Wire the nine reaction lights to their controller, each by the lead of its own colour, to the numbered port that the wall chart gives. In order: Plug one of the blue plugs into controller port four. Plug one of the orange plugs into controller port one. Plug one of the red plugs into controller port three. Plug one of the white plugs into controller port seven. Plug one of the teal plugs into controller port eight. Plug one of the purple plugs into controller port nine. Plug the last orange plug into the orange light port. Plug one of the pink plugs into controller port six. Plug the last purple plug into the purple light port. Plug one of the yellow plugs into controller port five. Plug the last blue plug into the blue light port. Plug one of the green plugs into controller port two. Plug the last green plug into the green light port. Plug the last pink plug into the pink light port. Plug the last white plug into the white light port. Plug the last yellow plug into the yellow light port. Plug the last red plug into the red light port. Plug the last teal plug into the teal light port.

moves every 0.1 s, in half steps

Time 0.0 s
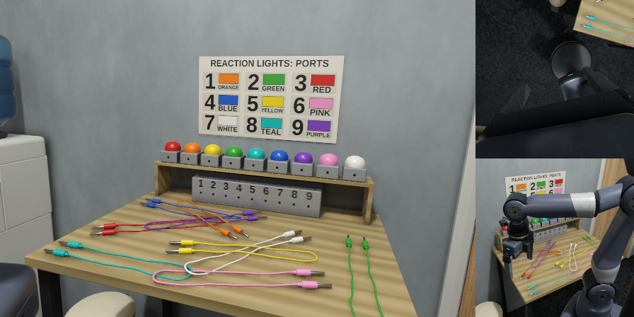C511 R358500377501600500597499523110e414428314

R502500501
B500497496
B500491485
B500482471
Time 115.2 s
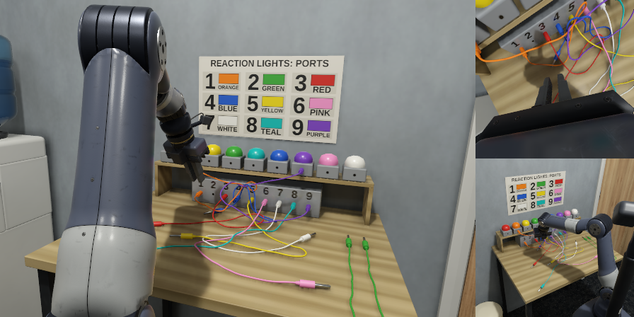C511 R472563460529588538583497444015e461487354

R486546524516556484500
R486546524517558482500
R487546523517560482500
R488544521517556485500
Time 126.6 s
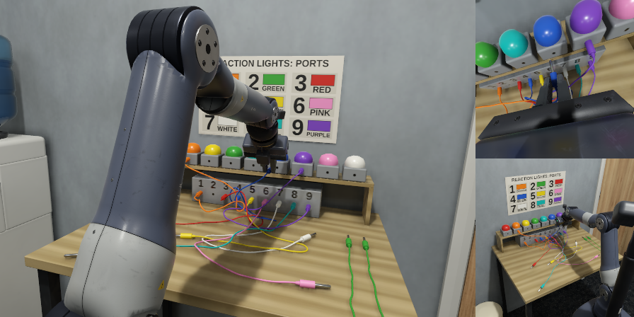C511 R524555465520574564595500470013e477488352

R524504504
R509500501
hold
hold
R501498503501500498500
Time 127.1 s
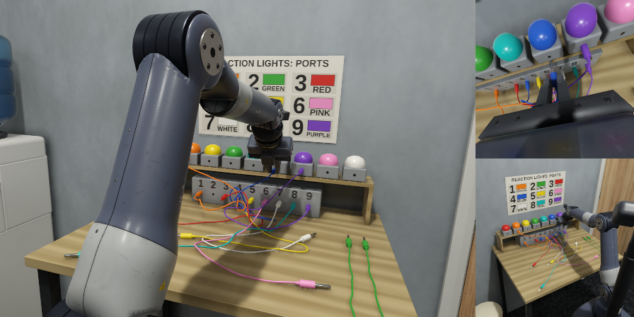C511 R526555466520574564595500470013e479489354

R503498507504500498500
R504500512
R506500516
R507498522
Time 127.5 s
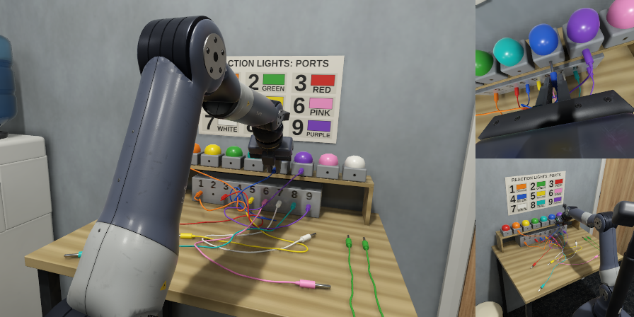C511 R527555469521573565595500470013e480490356

R509496526
R510498528
R511498531
R509498526
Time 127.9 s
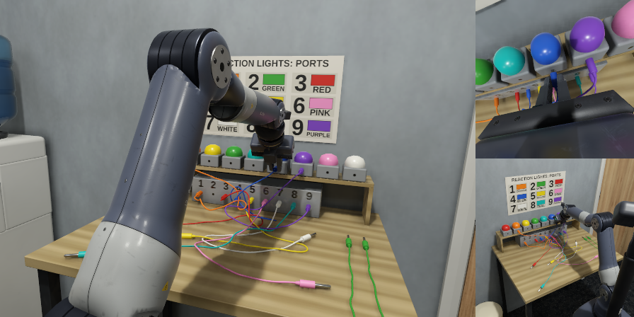C511 R529555474521573565595500470013e482493360

R508498524
R506498516
hold
R502498504
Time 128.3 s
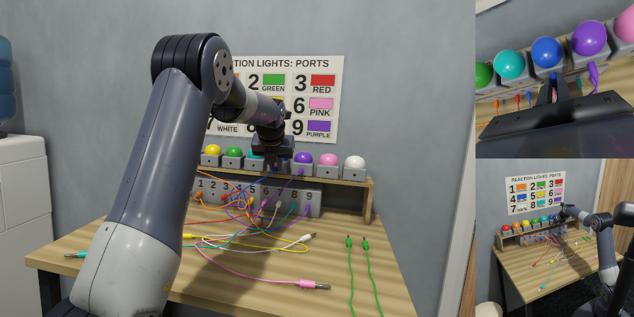C511 R529555475521573565595500470013e482494362

R499498497
hold
hold
R499496497500500500513
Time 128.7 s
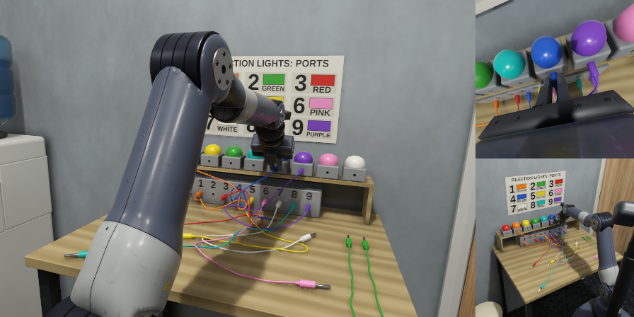C511 R529555475521573565595500470013e482493361

hold
R499498497
hold
R501498496
R497488486
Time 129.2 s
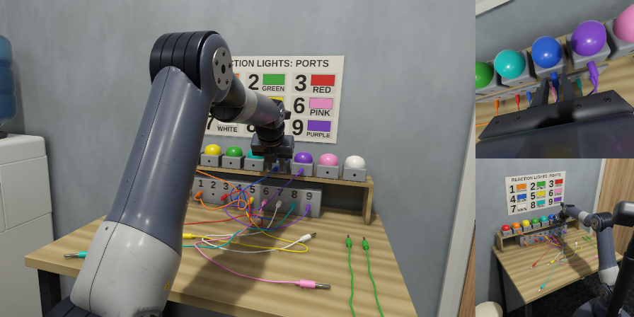C511 R529555475521573565595500470026e482493361

R499476473
R514476450
R536484428500498500500
R554496418499496502500
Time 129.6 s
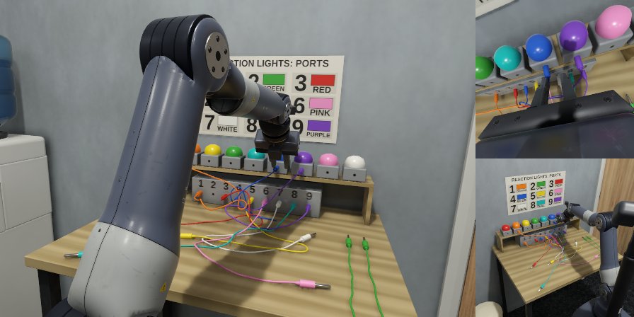C511 R532551465521573566595500470026e481489353

R567510417
R571524422497496501500
R572532425
R567544432
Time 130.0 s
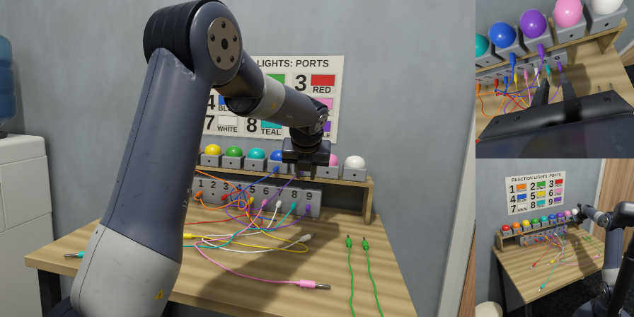C511 R548556448518574565596500473026e485488347

R564554437500500500500
R560566442
R558574445
R555572450
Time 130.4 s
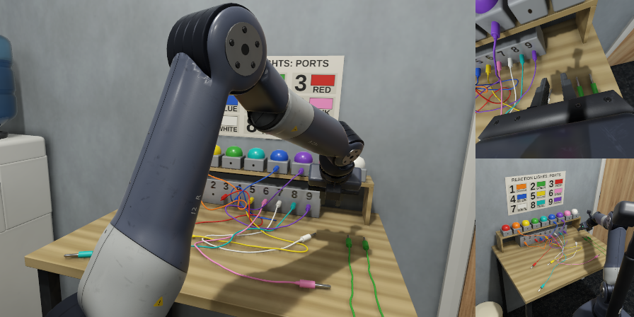C511 R560568437518574565596500473026e493490346

R551568452
R539554463
R526534476
R509514489
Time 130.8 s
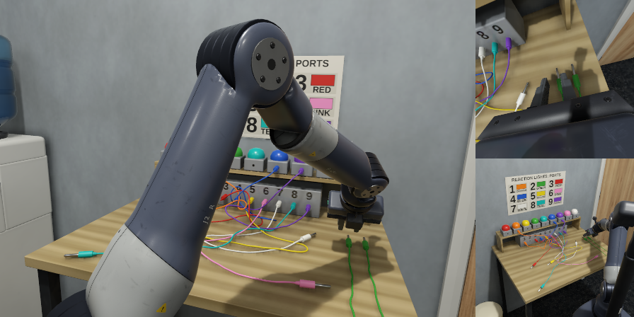C511 R570581427518574565596500473026e500493347

R503504495
hold
hold
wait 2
R497498501
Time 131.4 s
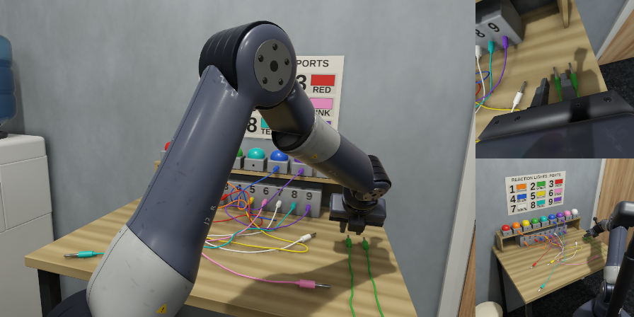C511 R570582427518574565596500473026e501493347

hold
hold
hold
R499508497
R499520497500504500500
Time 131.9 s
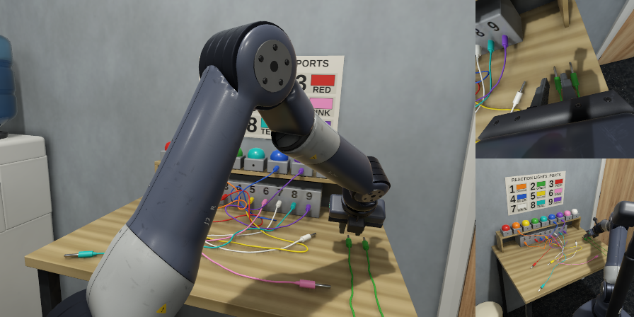C511 R570583427519574565596500472026e501493347

R499526497
R499526497500504500500
R499522497
R498518499
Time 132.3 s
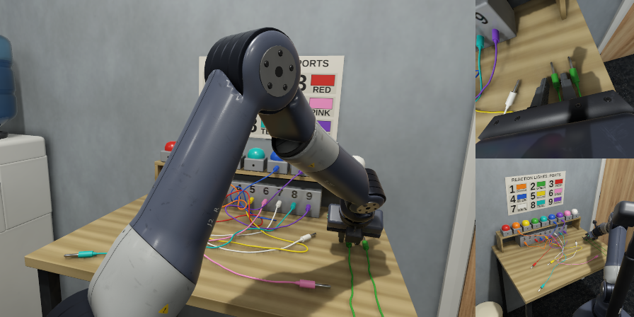C511 R570588426520574564595500470026e502495348

R499510497
hold
hold
R500498500501500498474
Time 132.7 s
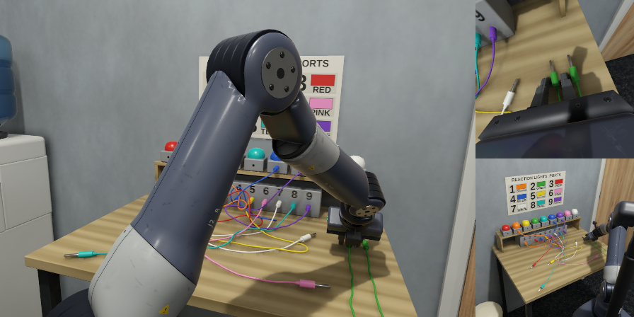C511 R570590426520574564595500470026e503495348

hold
hold
hold
hold
hold
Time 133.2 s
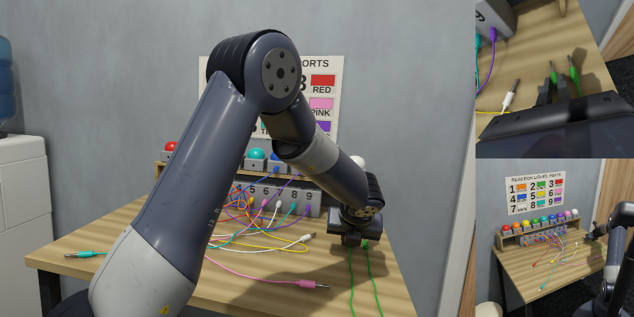C511 R570590426521574564595500470013e503495348

R498496499
R498482499
R493468500
R468454501
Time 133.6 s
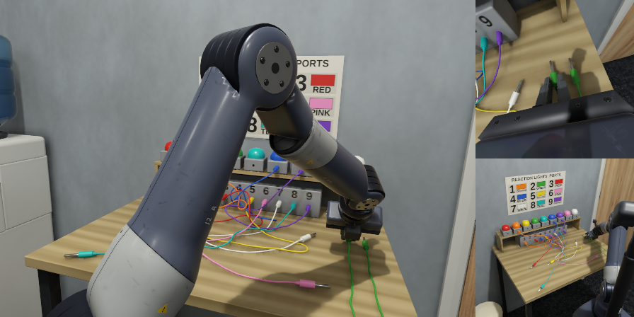C511 R569585426521574564595500470013e501494347

R440446503
R417450505
R405462506
R396468508502500501500
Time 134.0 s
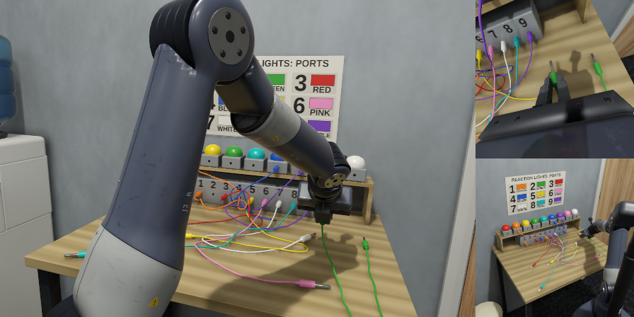C511 R550575428521573565595499469013e487487342

R398472512
R397480518
R396486522
R399492526
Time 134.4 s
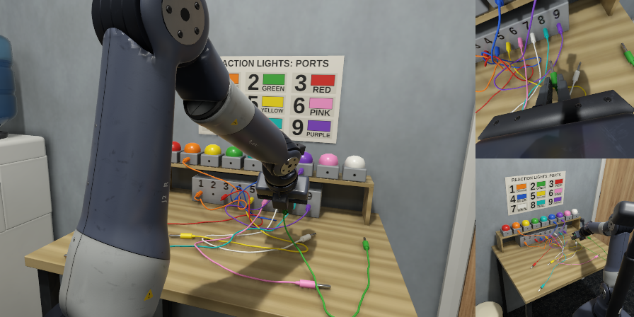C511 R531572431521573565595500469013e475483336

R399496529
R401498533
R401498533
R399498533
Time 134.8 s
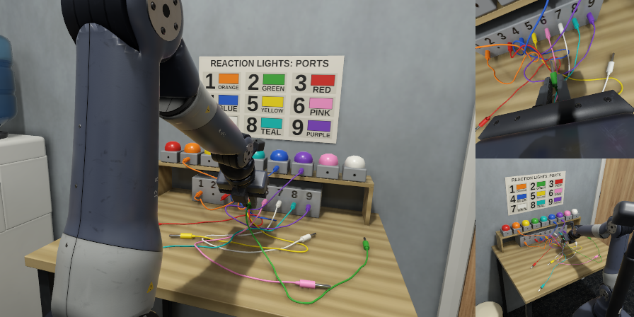C511 R506571439521573565595499470013e469482334

R400498532
R399498533
R401498533
R404498537
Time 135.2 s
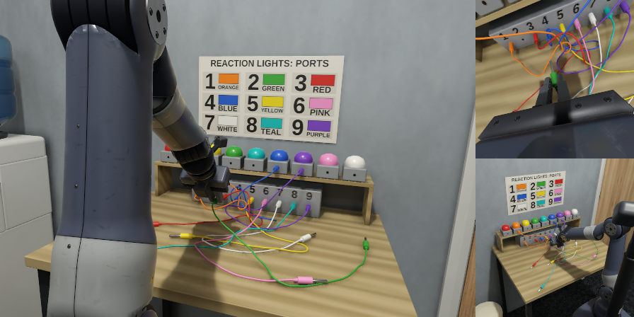C511 R484570447521573565595499470013e465482336

R410500546
R437508566
R468516587
R495524590
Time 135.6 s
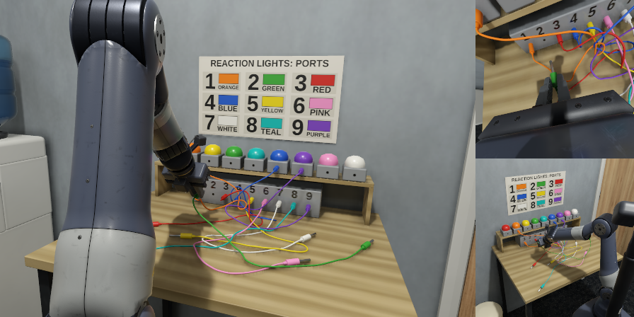C511 R472572460521573565595500470013e462485349

R510530586
R519536573
R521538559
R518528545
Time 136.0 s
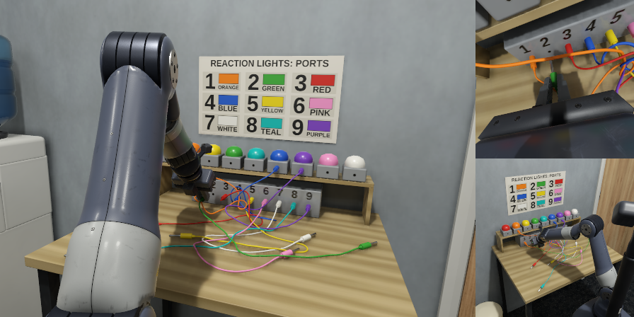C511 R475580477520573565595500470013e463493365

R513516531
R507504514
R504500505
hold
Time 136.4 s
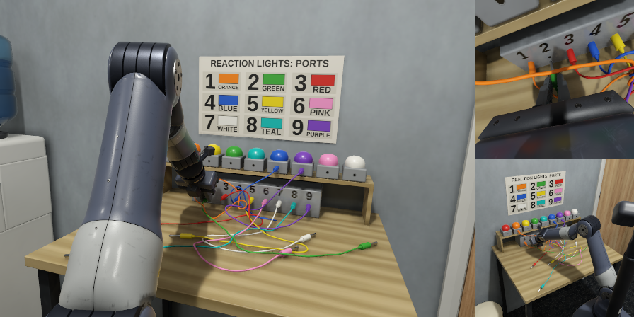C511 R476583481520573565595500470013e463496370

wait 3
R501498496
hold
hold
R501498498
hold
hold
R504496505503500499500
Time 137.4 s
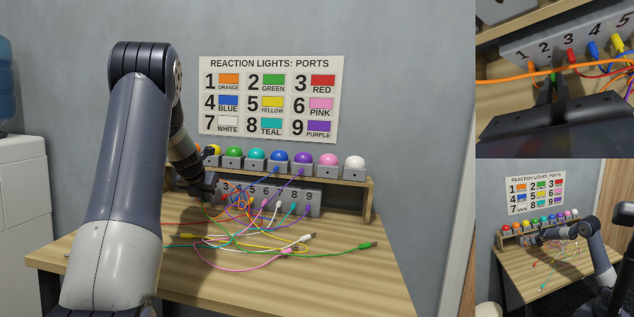C511 R477583481520573565595500470013e463495369

R505496511504500498500
R506498513
R506498516
R507498522
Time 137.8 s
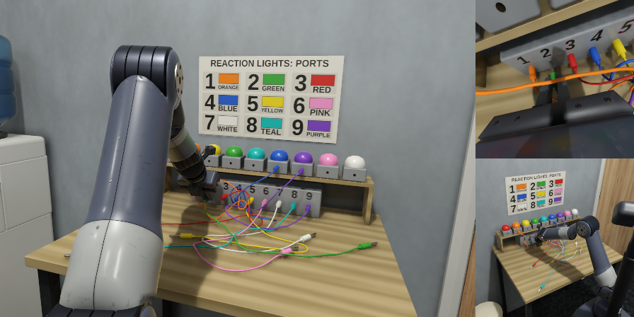C511 R477583484521572567595499470013e464497372

R511496527
R512498529
R512498532
R510496528
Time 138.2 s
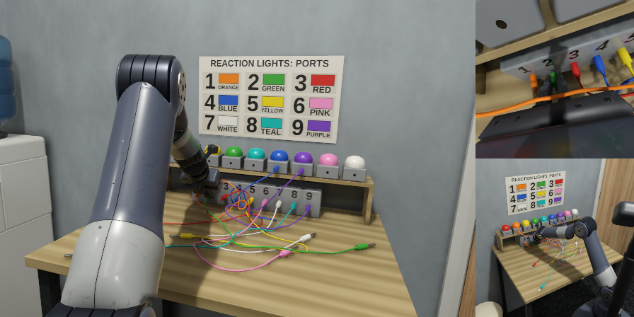C511 R479583489521572566595499470013e464500375

R509498523
R507498514
hold
R503498507
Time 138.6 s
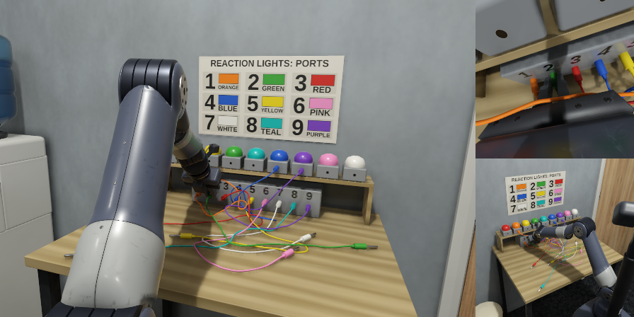C511 R479583491521573565595499470013e464501377

R503498499
R501498498
hold
hold
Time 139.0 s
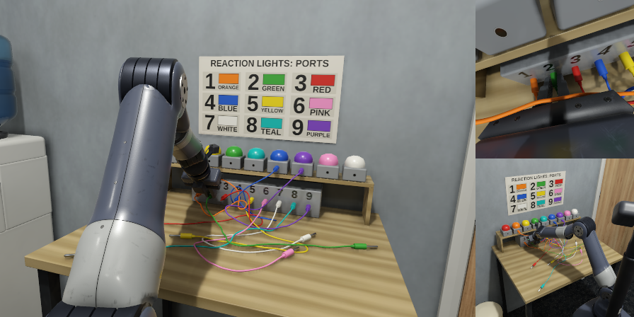C511 R479583491521572566595499470013e464500376

R503496499503500499513
hold
hold
hold
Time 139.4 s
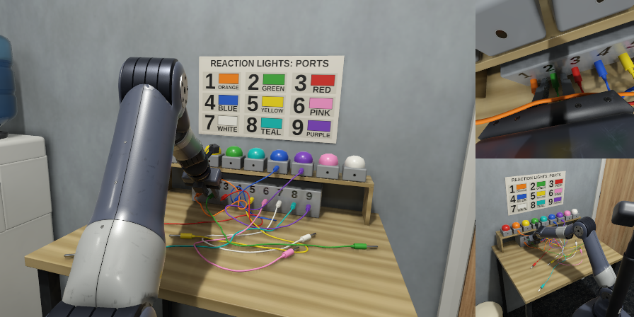C511 R480583491521571567596500470026e465500376

R498498489
R494494477
R488486456
R484482437
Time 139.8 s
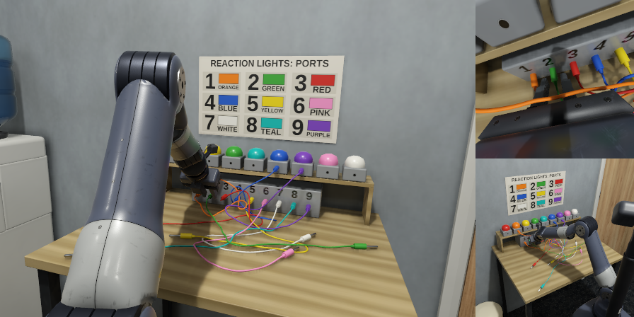C511 R478582486521571567595500470026e464497372

R483472421
R487460415
R493452409
R501452409
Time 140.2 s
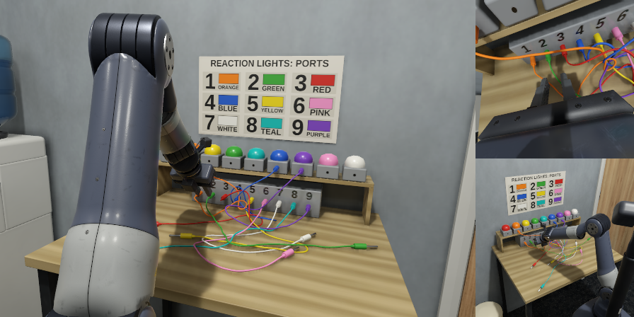C511 R475575470521571567596500470026e463488355

R517458413499506502500
R544466416499516502500
R570482431497528501500
R591496446497538501500
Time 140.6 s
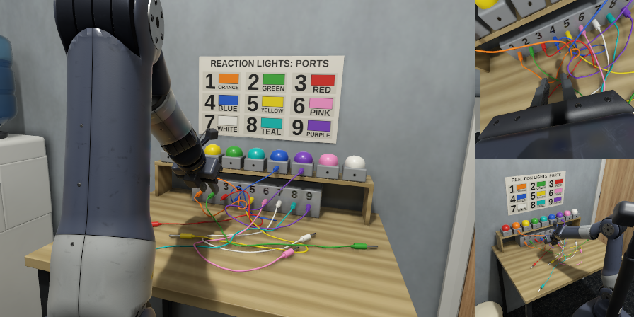C511 R484566451528571564592500460026e463482338

R603504458497542501500
R606508463497540501500
R608508464499540502500
R606508463499540502500
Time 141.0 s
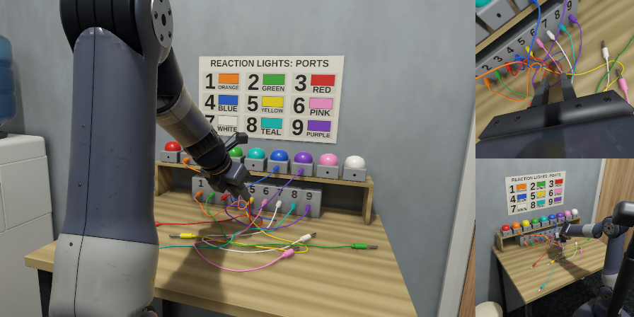C511 R506568442545572552576501435026e466483338

R605508462497540501500
R606510463498540499500
R603510465498540499500
R605512464497544501500
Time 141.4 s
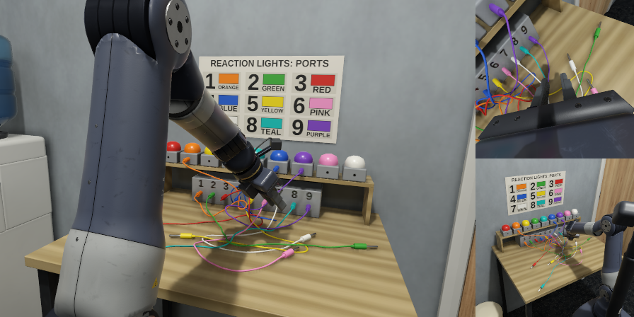C511 R529570434558573536553500415026e471484343

R604516466499542502500
R604522471500538500500
R600524476500534500500
R602528477500536500500
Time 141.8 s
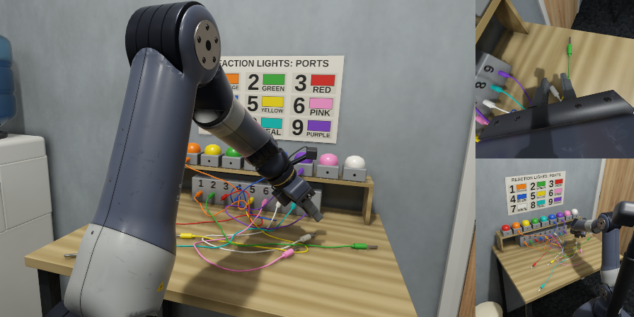C511 R548574428564574520530500405026e479488352

R599528477499536497500
R594528478499536497500
R579524483499530497500
R554518488501522498500
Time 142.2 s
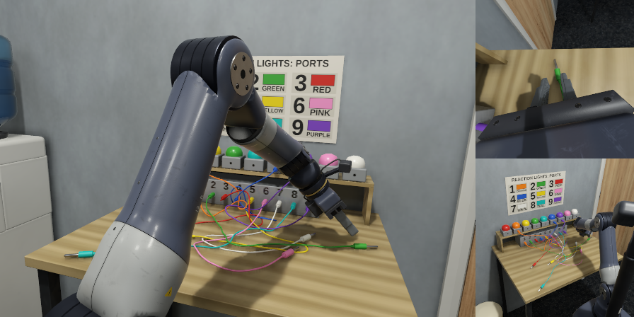C511 R571581423568574500501499400026e490495361

R529508493501512498500
R511502495
R501498498
R498498499500500500500
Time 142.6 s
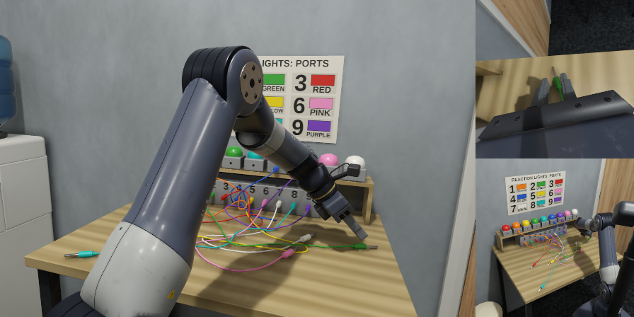C511 R575582422568573497496500400026e493497363

hold
R500504500500498500500
R500514500500494500500
R501522498500492500500
R501526498500494500500
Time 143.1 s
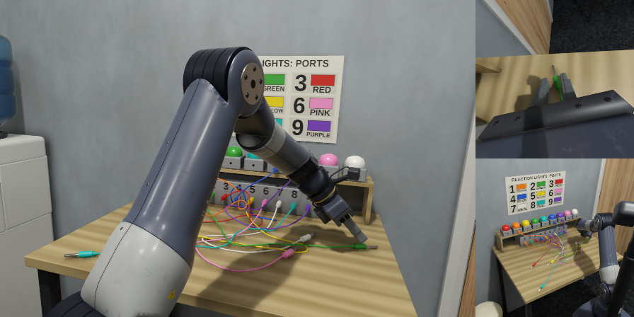C511 R575585422568573499499499400026e493498363

R500524500500496500500
R500520500
R499512497500498500474
R499506497
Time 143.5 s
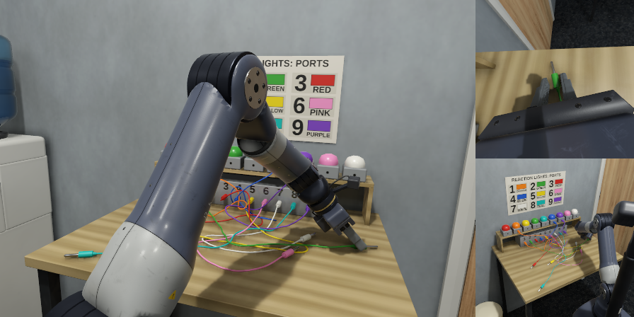C511 R575590423568573501502499400025e494499364

hold
hold
hold
hold
R498490499
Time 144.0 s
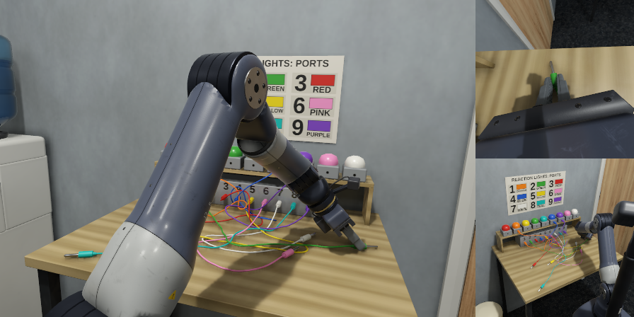C511 R575590422568573501502499400012e494499364

R498472499
R488454504500494500500
R468442512500484500500
R445438526501472503500
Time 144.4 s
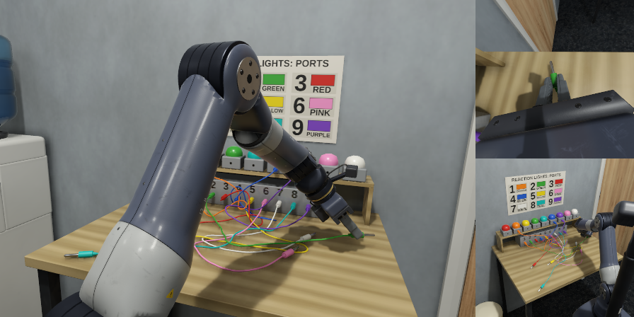C511 R572581424568573505507499400012e490495360

R423438536501462503500
R411440539499456502500
R409442543500454500500
R409444543501454498500
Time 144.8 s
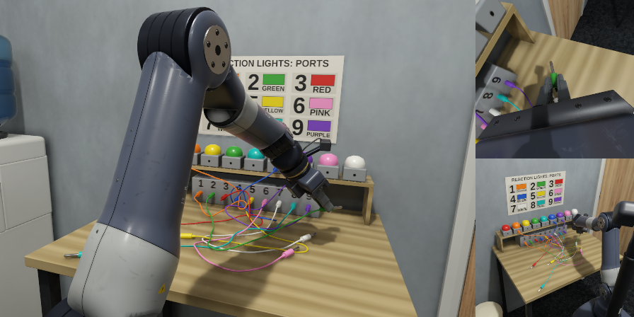C511 R554568433563574525538499407012e480488351

R406446543503454499500
R404452547502454501500
R404462551500456500500
R400472556500458500500
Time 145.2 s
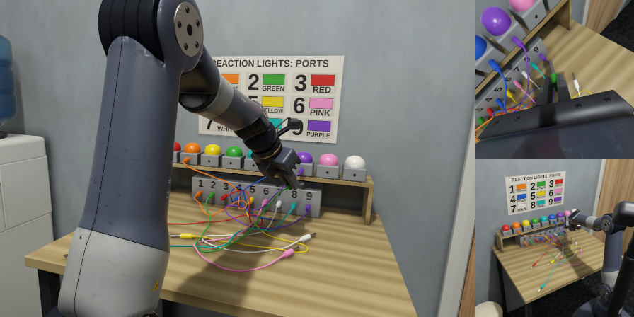C511 R533558443551573545567499425013e472484343

R399482558502462501500
R398488559501462503500
R401492559499464502500
R400494561500462500500
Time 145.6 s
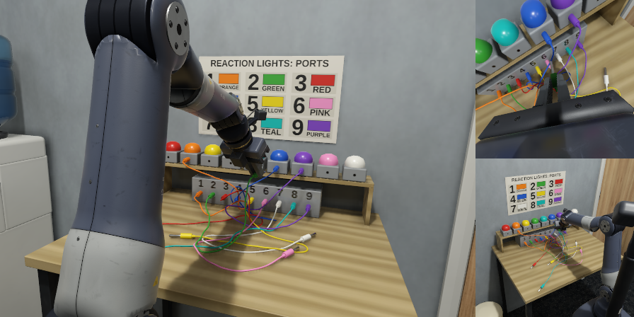C511 R511555456536574557585499447013e469484344

R401494559502462501500
R414494561502468501500
R439500563502478501500
R463506559500488500500
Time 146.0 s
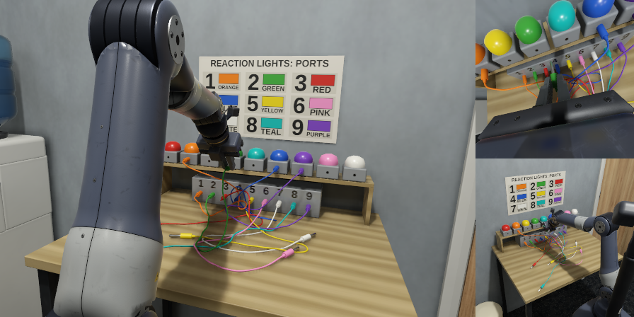C511 R494554468524573564594499466013e467486351

R485506548500494500500
R496504531
R501502513
hold
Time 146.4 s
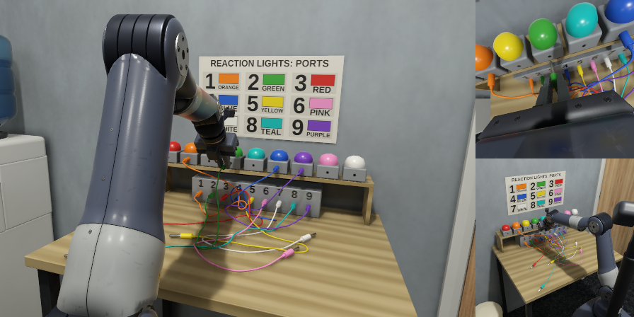C511 R490555477521573565595499470013e467489357

hold
hold
R505498503
R506498509502500501500
R507498512
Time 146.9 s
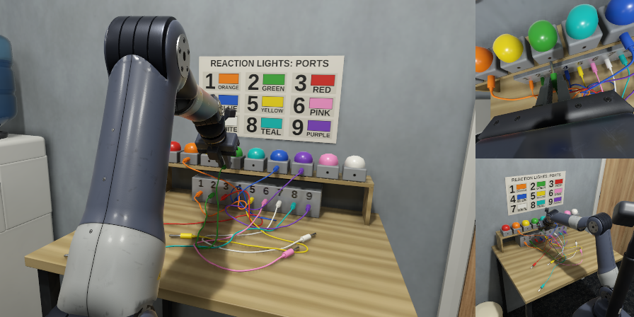C511 R491555478521573565595500470013e468489358

R506496516
R507496522
R509498526501500498500
R514498529
